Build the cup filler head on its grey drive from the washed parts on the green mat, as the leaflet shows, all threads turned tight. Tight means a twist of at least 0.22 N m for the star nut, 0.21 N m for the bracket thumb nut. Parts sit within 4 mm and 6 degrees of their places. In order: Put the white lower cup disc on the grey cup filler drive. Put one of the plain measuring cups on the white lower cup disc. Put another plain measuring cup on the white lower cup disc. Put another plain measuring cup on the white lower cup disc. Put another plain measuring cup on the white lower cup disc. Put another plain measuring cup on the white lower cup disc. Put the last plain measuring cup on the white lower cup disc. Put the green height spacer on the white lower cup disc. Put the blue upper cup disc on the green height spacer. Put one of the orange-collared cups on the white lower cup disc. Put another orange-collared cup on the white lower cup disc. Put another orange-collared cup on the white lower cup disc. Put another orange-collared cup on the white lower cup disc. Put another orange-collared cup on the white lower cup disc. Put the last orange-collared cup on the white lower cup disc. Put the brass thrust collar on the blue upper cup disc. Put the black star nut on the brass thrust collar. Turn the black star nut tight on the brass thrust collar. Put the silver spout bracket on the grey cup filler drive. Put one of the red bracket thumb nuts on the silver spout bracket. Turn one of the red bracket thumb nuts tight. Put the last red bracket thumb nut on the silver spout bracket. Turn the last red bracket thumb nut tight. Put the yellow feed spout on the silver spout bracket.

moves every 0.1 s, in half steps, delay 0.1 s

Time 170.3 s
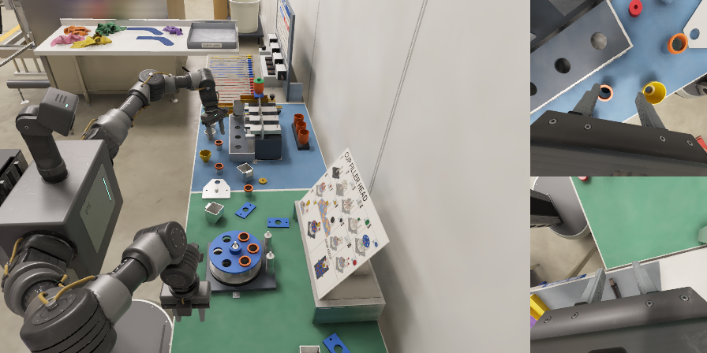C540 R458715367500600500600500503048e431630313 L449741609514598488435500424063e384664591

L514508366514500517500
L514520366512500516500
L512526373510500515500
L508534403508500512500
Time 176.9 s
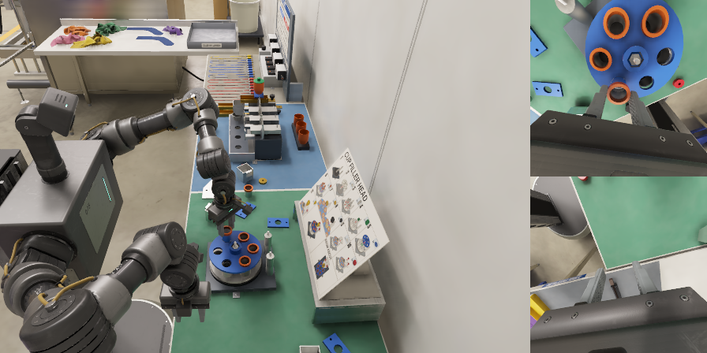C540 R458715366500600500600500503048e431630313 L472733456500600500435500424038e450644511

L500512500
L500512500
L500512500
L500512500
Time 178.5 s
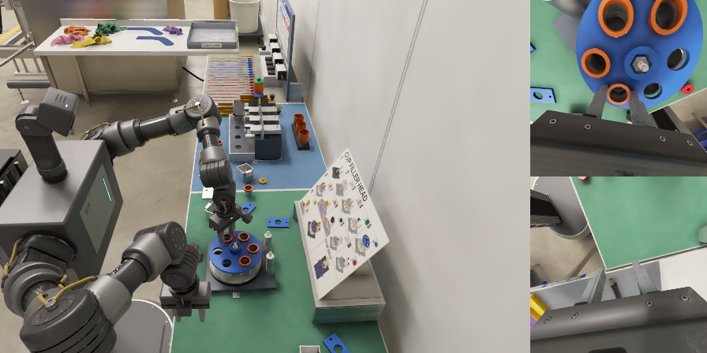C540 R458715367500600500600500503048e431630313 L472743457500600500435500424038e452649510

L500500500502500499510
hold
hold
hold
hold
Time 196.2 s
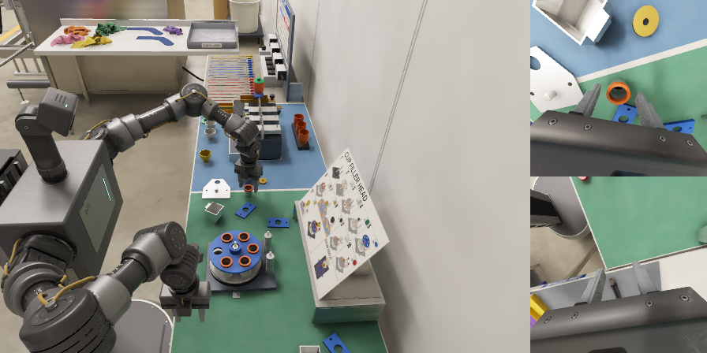C540 R458715366500600500600500503048e431630313 L488756538500600500590500457062e436662558

L500500500500500500460
L500498500500500500460
L500498500500500500460
L500498500500500500490
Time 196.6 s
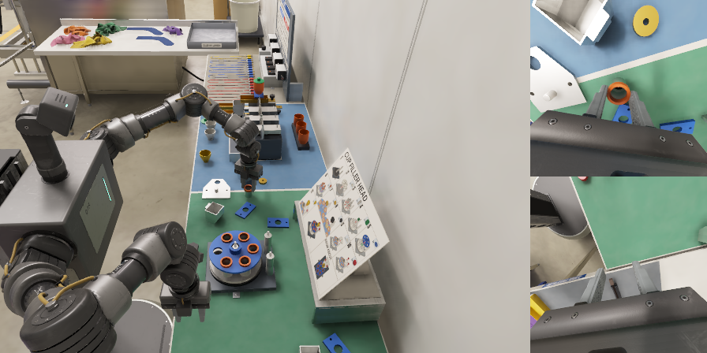C540 R458715367500600500600500503048e431630313 L488756539500600500590500457038e436662558

L500500500500500500490
L498500501500500500490
hold
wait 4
L499472496
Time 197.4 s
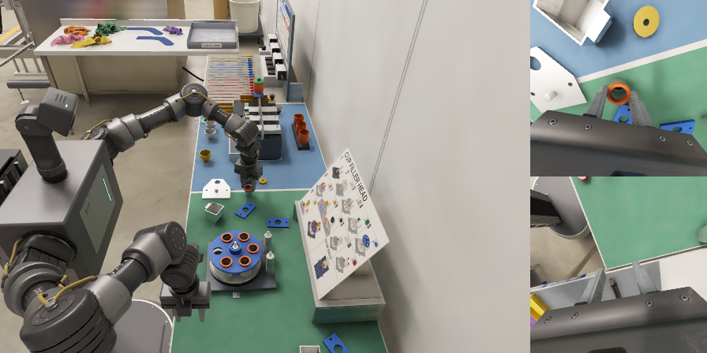C540 R458715367500600500600500503048e431630313 L488756539500600500590500457038e436662558

L498442489500504500500
L491414465500512500500
L484408439500520500500
L478422408500528500500
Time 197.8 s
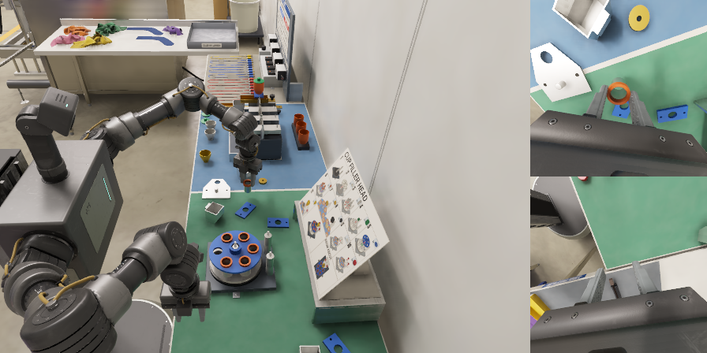C540 R458715367500600500600500503048e431629313 L487742532500600500587500450038e434653557

L474446388500534500500
L470464377501538502500e522464449
L469470373498540501500e524460439
L469474373498540501500e523452429
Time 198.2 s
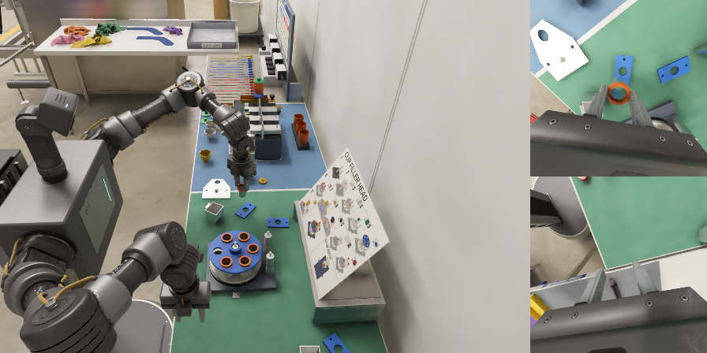C540 R458715367500600500600500503048e431630313 L482734512500600501574500432038e437647551

L469474373498540501500e522456422
L468476372500540500500e524466418
L469476373500540500500e523474417
L469476373498540501500e520474411
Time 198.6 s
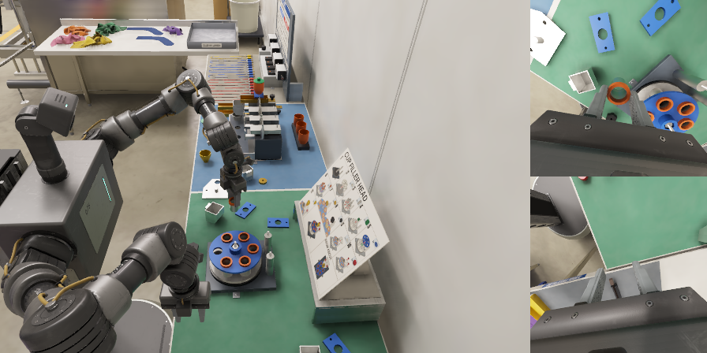C540 R458715366500600500600500503048e431629313 L475728483500600501549500413038e443638531

L469474373498540501500
L468476374500540500500
L469482376500540500500
L472502389500534500500
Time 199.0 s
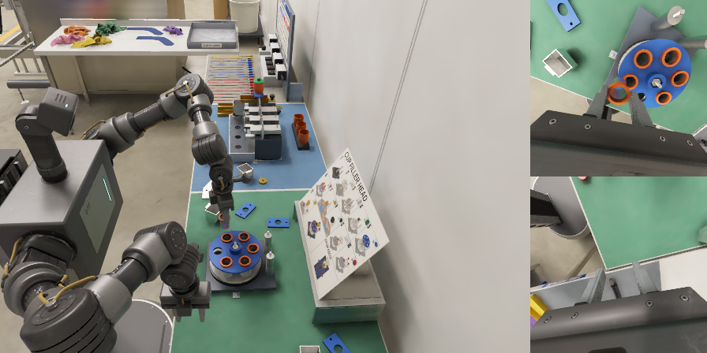C540 R458715367500600500600500503048e431629314 L470724460500600501526501403038e445634516

L477522406498528501500
L486540441498518501500
L494544471497510500500
L498530491499504498500
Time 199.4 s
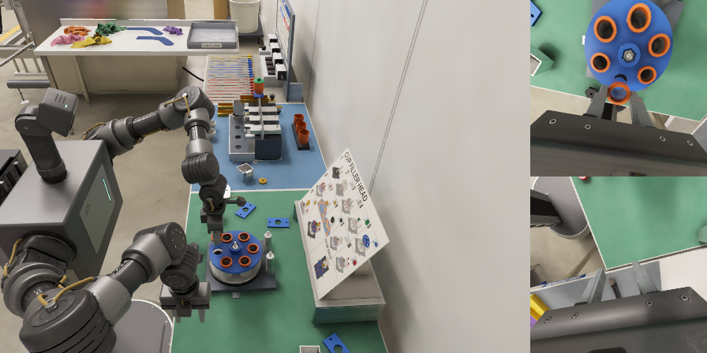C540 R458715366500600500600500503048e431629313 L466730443499600500508500400038e449638499

hold
hold
hold
hold
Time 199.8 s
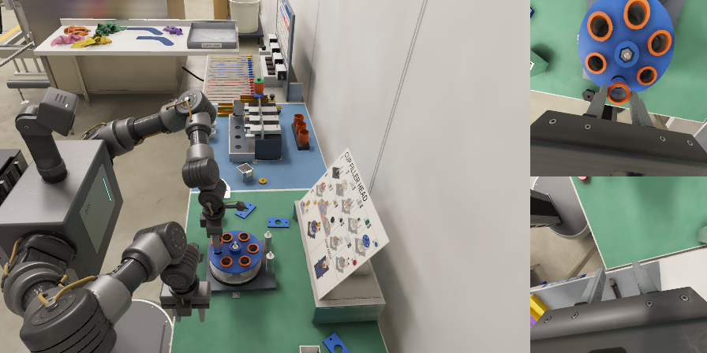C540 R458715366500600500600500503048e431629313 L465731443500600500508500400038e449639498

L501502502
hold
L500506500
L500508500
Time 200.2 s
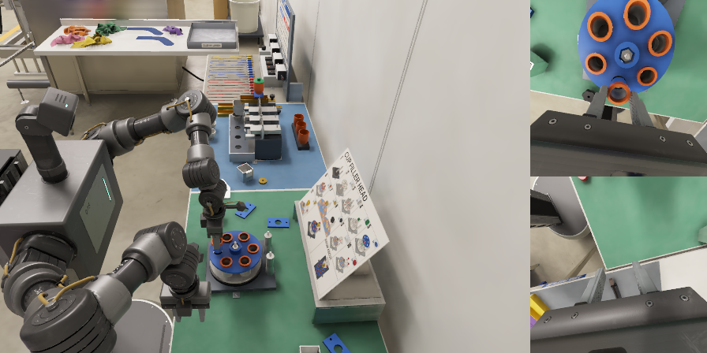C540 R458715367500600500600500503048e431629313 L466732443500600500508500400038e449639498

L500512500
L500512500
L500512500
L500510500
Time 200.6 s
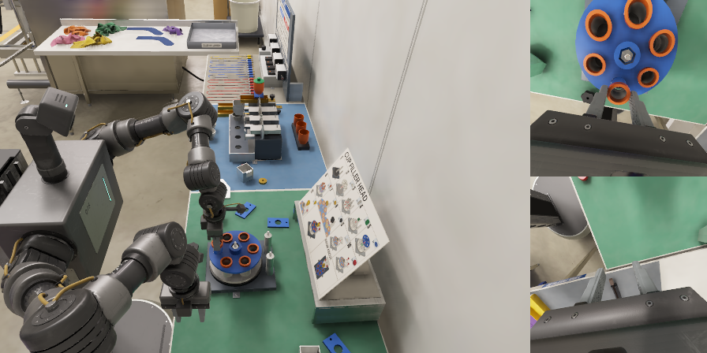C540 R458715366500600500600500503048e431629313 L466734443500600500508500400038e450641498

L500510500
L500512500e502502499
L498512501
L498512501
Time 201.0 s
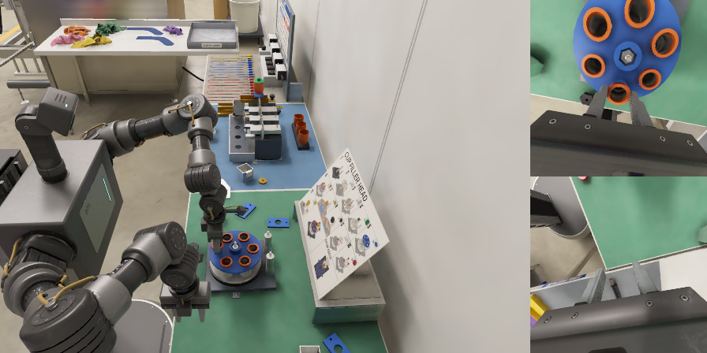C540 R458715366500600500600500503048e431629313 L466737443500600500508500400038e450642498

L500512500
L500512500
L500510500
L500512500
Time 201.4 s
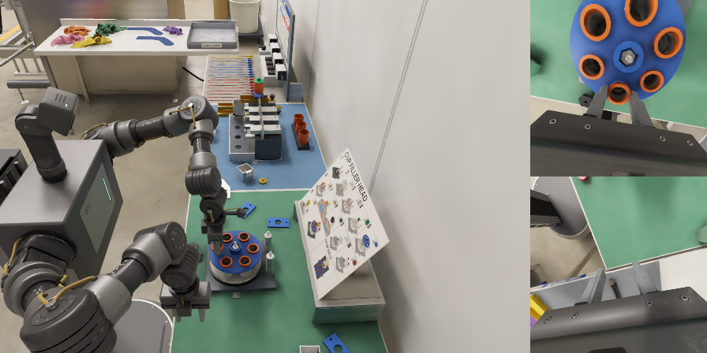C540 R458715366500600500600500503048e431629313 L466739443500600500508500400038e451643497

L500512500
L498512501
L498512501
L500510500
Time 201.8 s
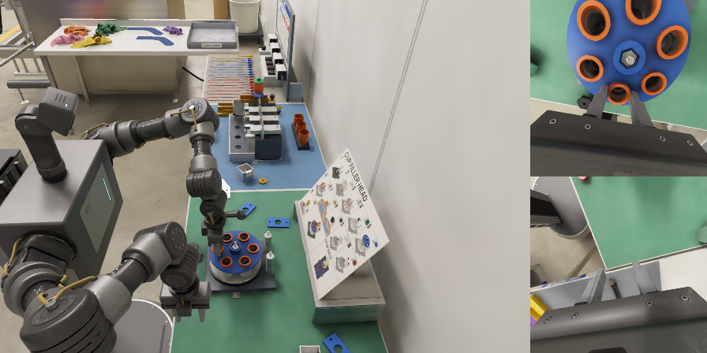C540 R458715366500600500600500503048e431629313 L466742443500600500508500400038e452646497

L500506500
L500502500
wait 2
L500500500500500500510
hold
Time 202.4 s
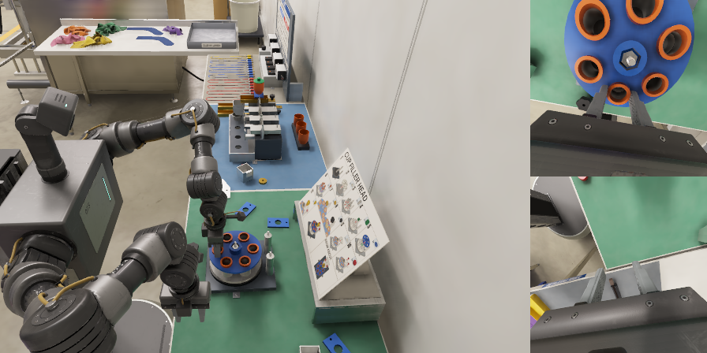C540 R458715366500600500600500503048e431629313 L466743443500600500508500400038e452646497

hold
hold
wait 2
L500476503
L502454511
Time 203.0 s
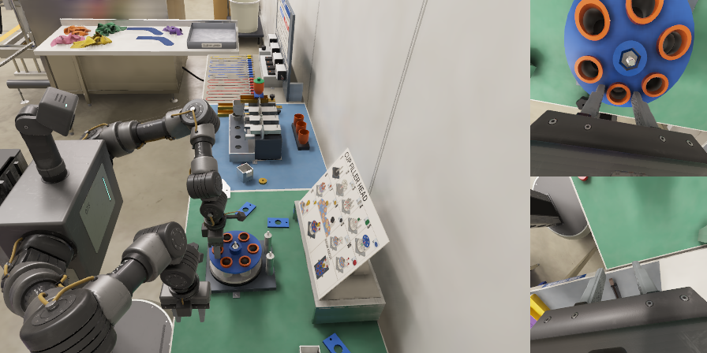C540 R458715366500600500600500503048e431629313 L466742443500600500508500400048e452645497

L514452546
L527470586500500500512
L537490613e488488593
L538506620e486496594
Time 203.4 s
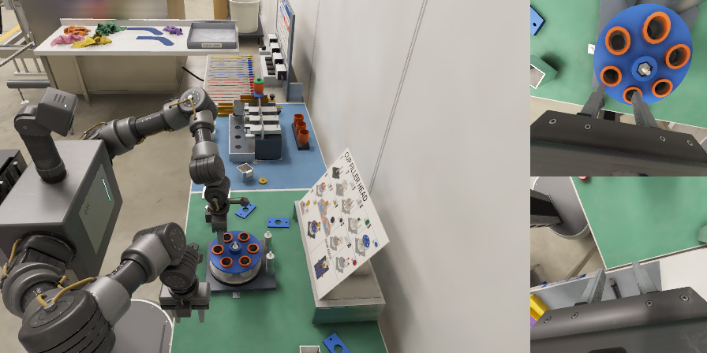C540 R458715366500600500600500503048e431629313 L469735454500600500508500400048e450641506

L537514622e484504591
L538514620e483510587
L538514620e480510581
L538514620
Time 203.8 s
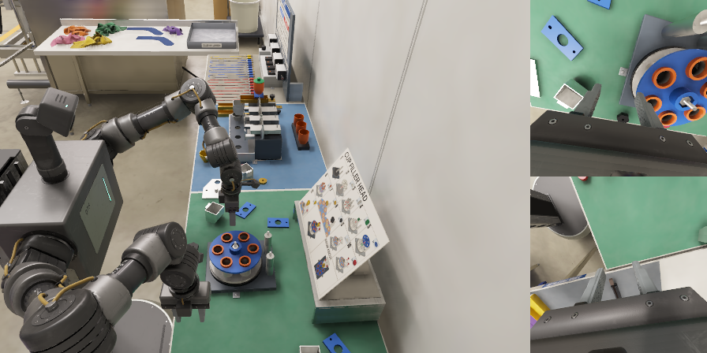C540 R458715366500600500600500503048e431630313 L477737479500600500508500400060e446641524

L540514622
L538514620
L538514620e480526562
L538514620e482528555
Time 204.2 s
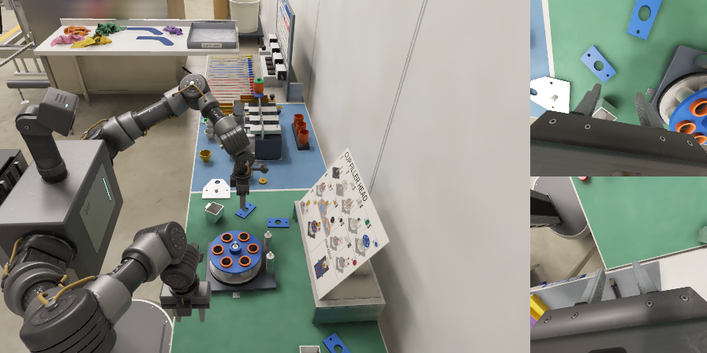C540 R458715367500600500600500503048e431630313 L485740504500600500508500400060e442644539

L537514619e485536550
L538514620e489536542
L537514619
L540514622
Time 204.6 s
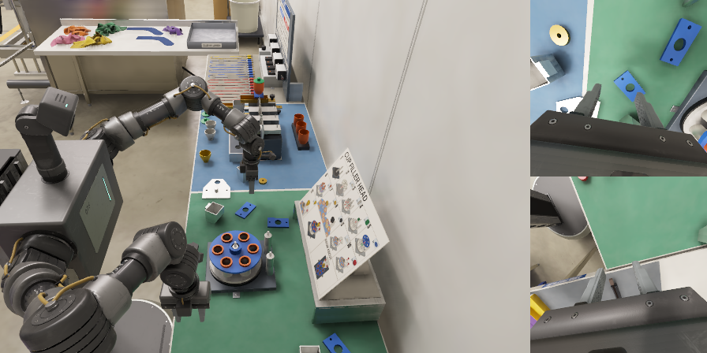C540 R458715367500600500600500503048e431629313 L493743528500600500508500400060e439651549

L538514620e505536509
L537516616
L534534606
L531552584e529568475
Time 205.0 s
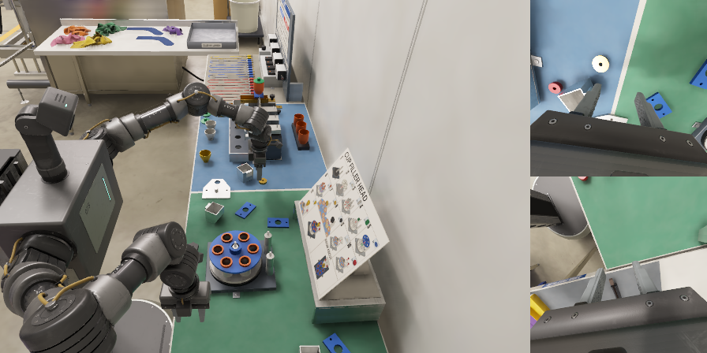C540 R458715367500600500600500503048e431629313 L501748555500600499508499400060e441660550

L518560548
L507556518
L501532502
L500512497
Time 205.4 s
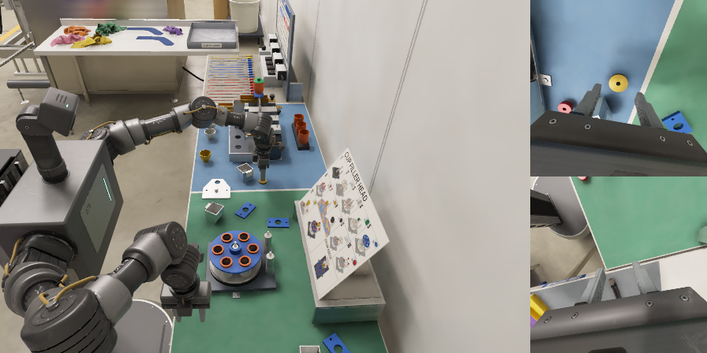C540 R458715367500600500600500503048e431629313 L503758562500600500508500400060e444669548

hold
L500500497500500500500
hold
L501508502
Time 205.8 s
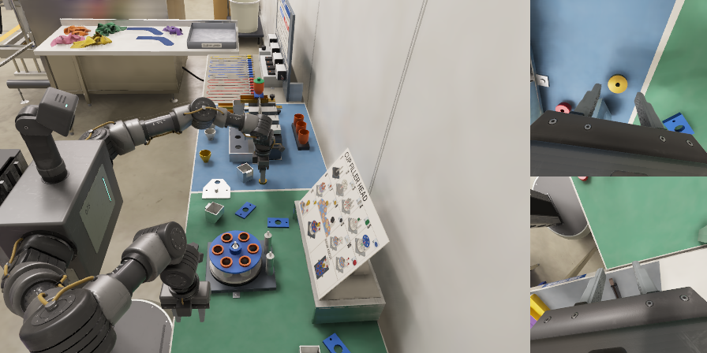C540 R458715367500600500600500503048e431629313 L503758561500600500508500400060e444670548

L505524503
L507538505
L505540503
L503528503e508532491
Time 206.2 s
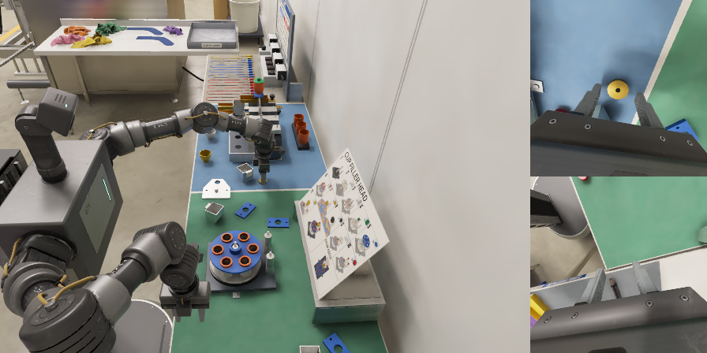C540 R458715367500600500600500503048e431630313 L504763562500600500508500400060e446674545

L500514500
hold
hold
L500498500500500500460
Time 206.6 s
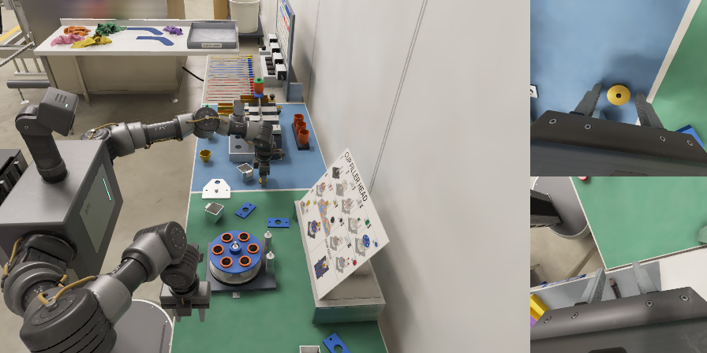C540 R458715367500600500600500503048e431629313 L504766562500600500508500400060e446678544

L500498500500500500460
L500500500500500500460
L499500498500500500460
hold
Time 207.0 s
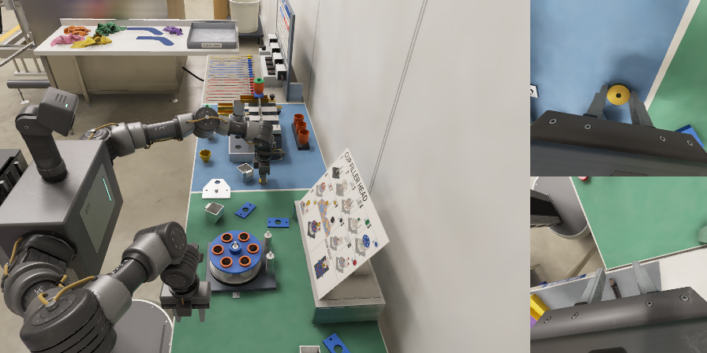C540 R458715367500600500600500503048e431629313 L504766562500600500508500400037e446678544

L500500500
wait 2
L499472496
L498442489
L493412464
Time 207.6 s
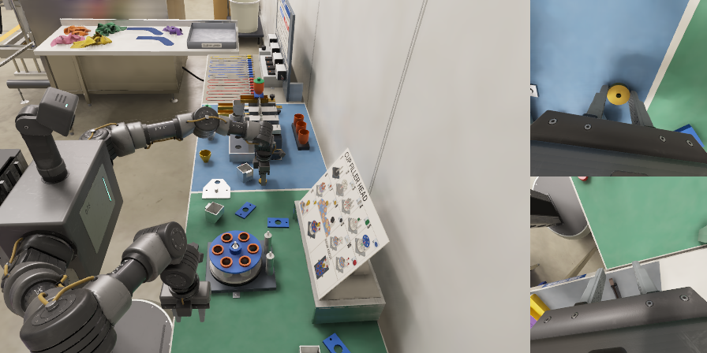C540 R458715367500600500600500503048e431629313 L504765562500600500508500400037e446677545

L483406435
L480418404
L476444383e489442502
L474462372e495452491
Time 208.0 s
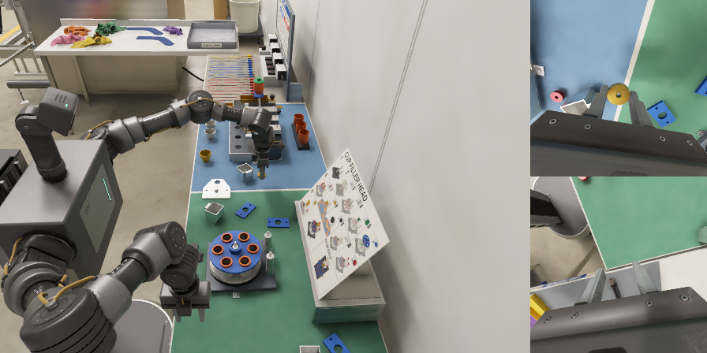C540 R458715367500600500600500503048e431630313 L501746547501600500508500400037e441660550

L472470370e504460478
L472474368e509464468
L473474365e514464456
L472474368e518468447
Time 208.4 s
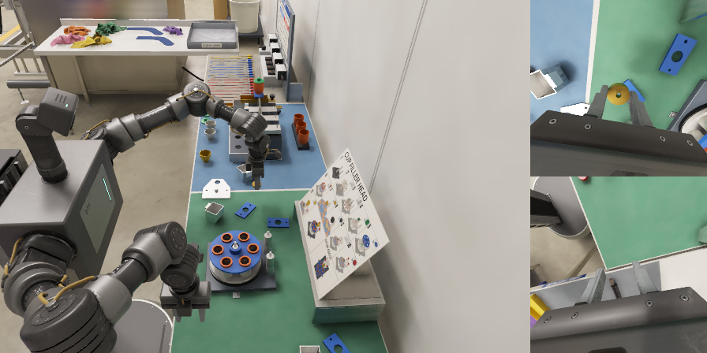C540 R458715367500600500600500503048e431629313 L496740521500600501508500400037e443652544

L472474368e520468438
L474474369e520470432
L472474368e519474428
L474474369e517474419
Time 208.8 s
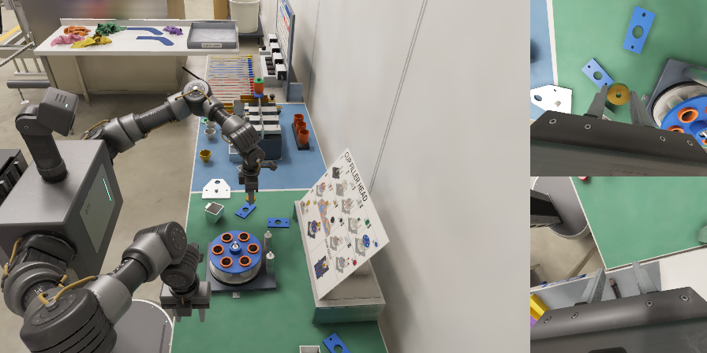C540 R458715367500600500600500503048e431629313 L491735494500600500508500400037e447646530

L474474369e513468409
L472472368e510468404
L472474368
L473480375
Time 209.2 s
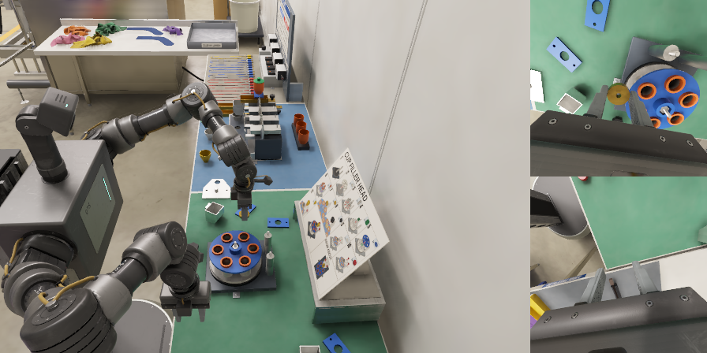C540 R458715367500600500600500503048e431629314 L486730471500600500508500400037e449642516

L477488385
L481502411
L487516442
L495516473
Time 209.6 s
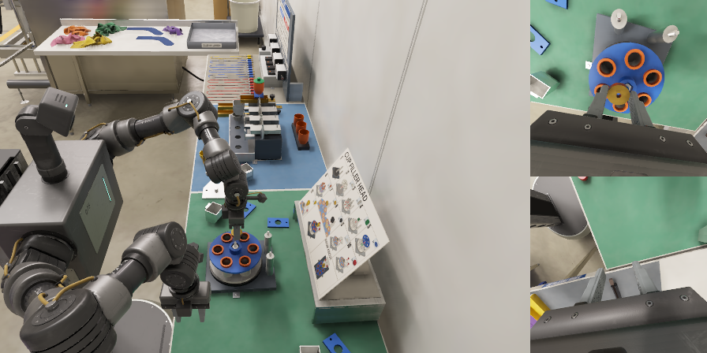C540 R458715366500600500600500503048e431629314 L481728448500600500508500400037e450641498

hold
hold
hold
hold
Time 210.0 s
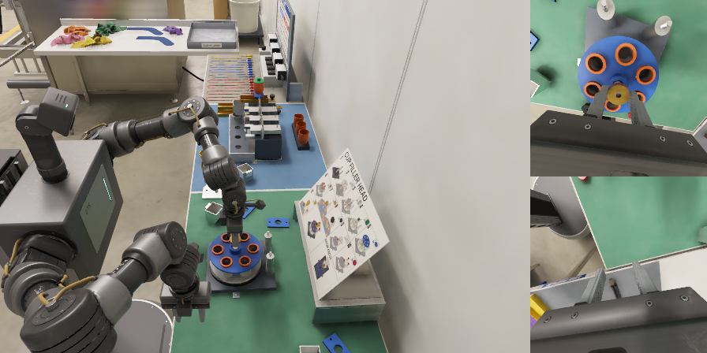C540 R458715367500600500600500503048e431629313 L481730444500600500508500400037e451643495

hold
L498502501
L498506501
L498510501
L500510500
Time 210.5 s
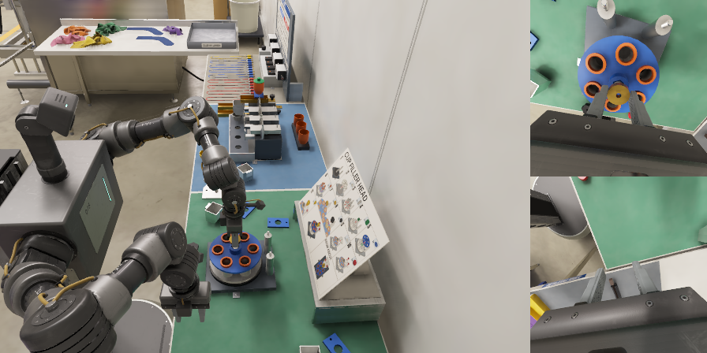C540 R458715366500600500600500503048e431629313 L481731444500600500508500400037e451643496

L500510500
L500512500
L498512501
L498512501
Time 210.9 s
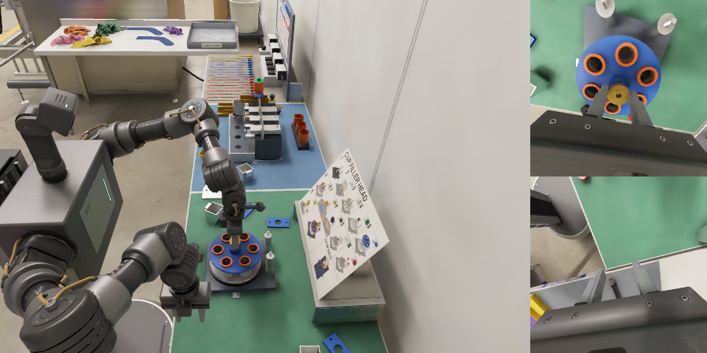C540 R458715366500600500600500503048e431629313 L481733444500600500508500400037e451645496

L500512500
L500512500
L500510500
L500510500
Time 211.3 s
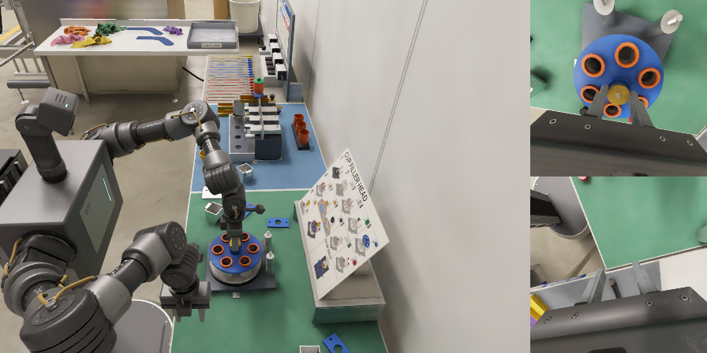C540 R458715366500600500600500503048e431629313 L481736444500600500508500400037e452647495

L498508501
hold
hold
L500500500500500500510
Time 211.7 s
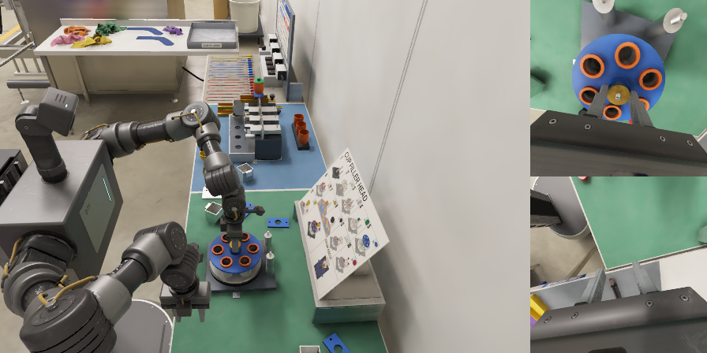C540 R458715366500600500600500503048e431629313 L481737444500600500508500400037e452648496

L500500500500500500509
hold
hold
hold
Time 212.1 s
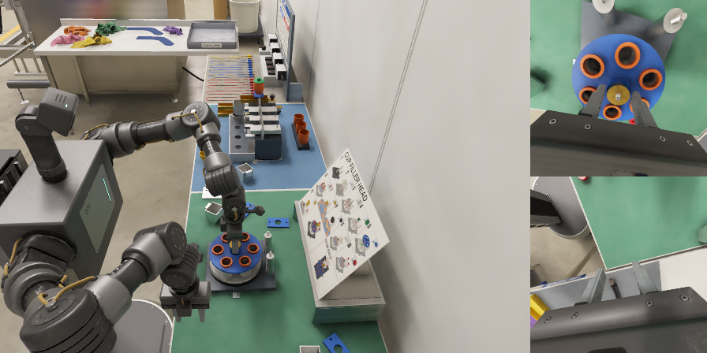C540 R458715366500600500600500503048e431629313 L481737444500600500508500400046e452648496

hold
L497472503
L485448507500496500517
L446452523500484500500e486460542
L404478539500472500500e483458563
L379502550500466500500e485470571
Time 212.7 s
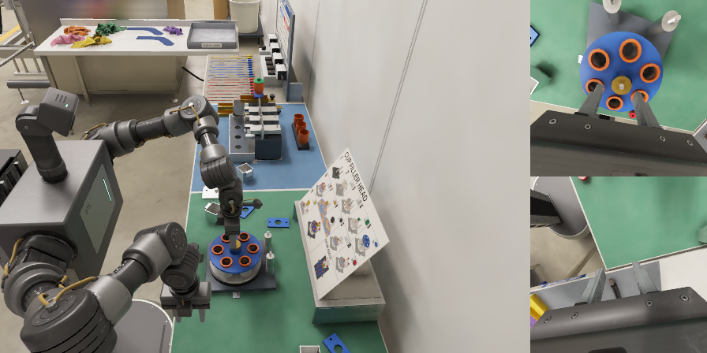C540 R458715366500600500600500503048e431630313 L474730447500600500515500401063e450640503

L373514552500464500500e491490566
L373524552500464503500e496508556
L380536548500466503500e501518541
L414570535500476503500
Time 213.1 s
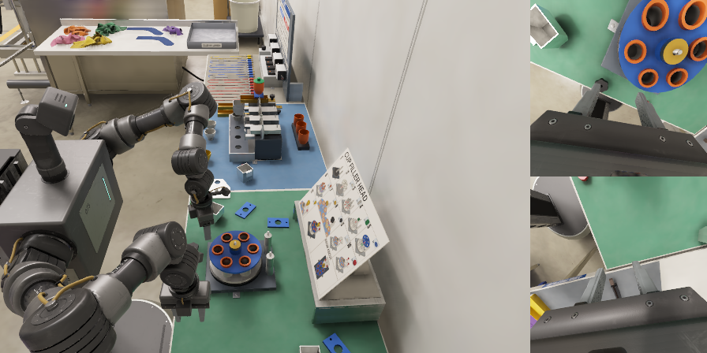C540 R458715367500600500600500503048e431630313 L449733457501600500538500408063e448640514

L450600519501486502500
L480600507501494502500
L494574502
L498540501
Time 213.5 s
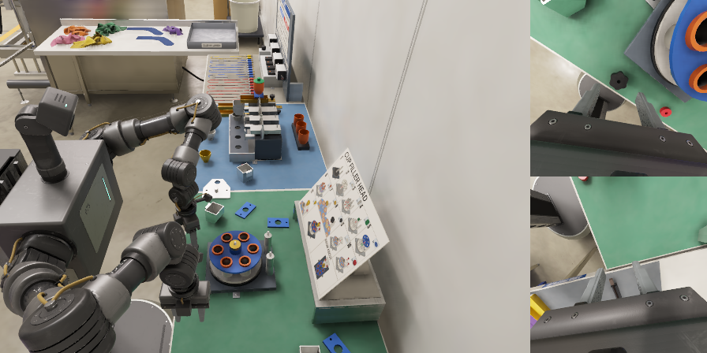C540 R458715367500600500600500503048e431629313 L440749461500600500547500412063e453652513

hold
hold
hold
hold
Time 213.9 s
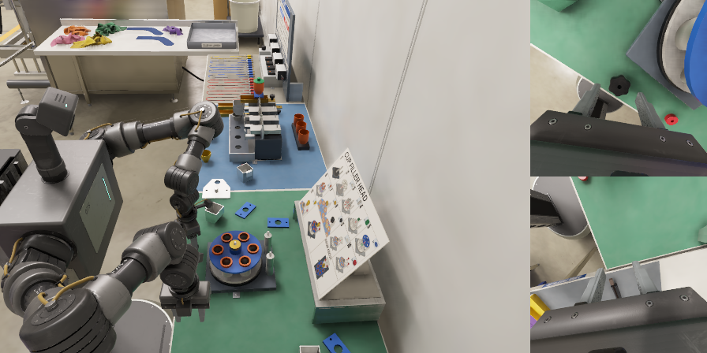C540 R458715367500600500600500503048e431629313 L439754461500600500547500412063e454657513

L502520499
L502540499500502500500
L499548498498504501500
L500544500
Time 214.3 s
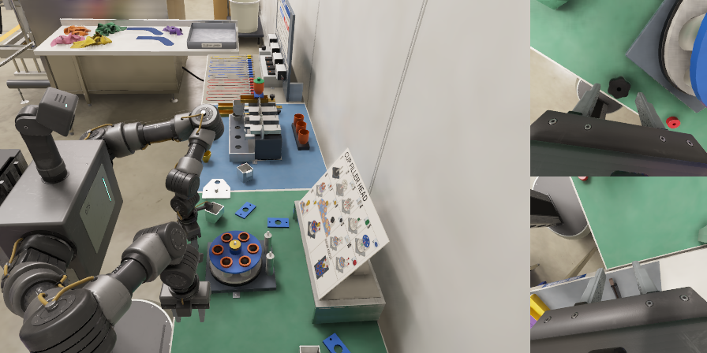C540 R458715366500600500600500503048e431629313 L440759461500600500546500411063e455662512

L502528499
hold
hold
L498500501502500499460
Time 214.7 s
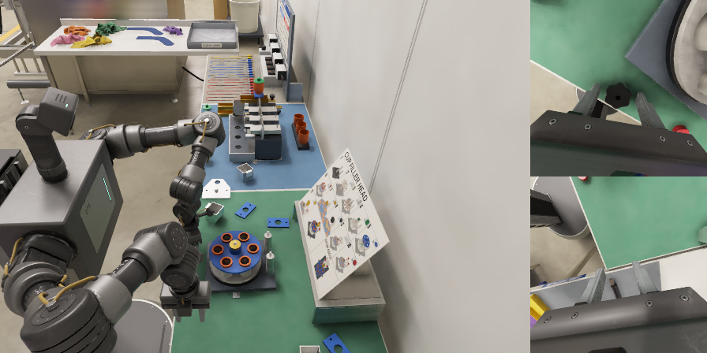C540 R458715367500600500600500503048e431629313 L440764461499600500545500411063e456666512

L498500501502500499460e500492494
L500500500500500500460
L500498500500500500460
L500498500500500500490
